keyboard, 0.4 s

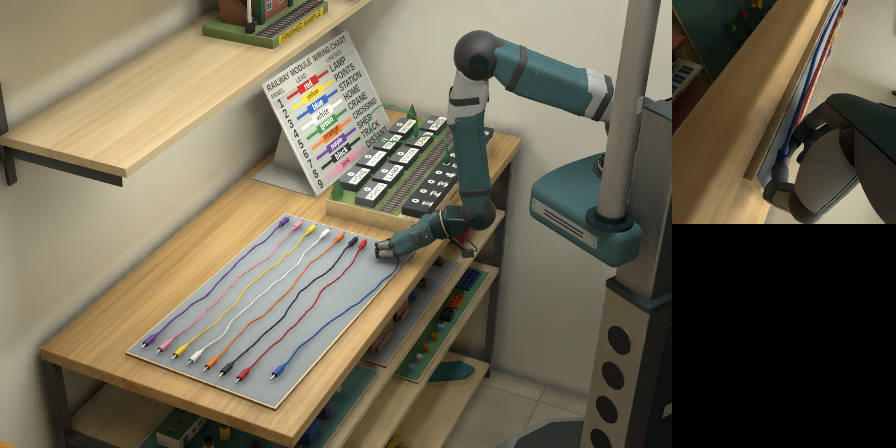R 108 1269 1985, -57 51 64, -75 0 -67, 2, tips 17 34 106, 18 57 108, 6 43 71. Base. Camera 2102, 0 52 85, 100 0 0

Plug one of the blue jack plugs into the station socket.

> d3 r36 w4 k2 e2 x2 thumb 1 3 -1 index 1 -3 -1 middle 0 0 -3
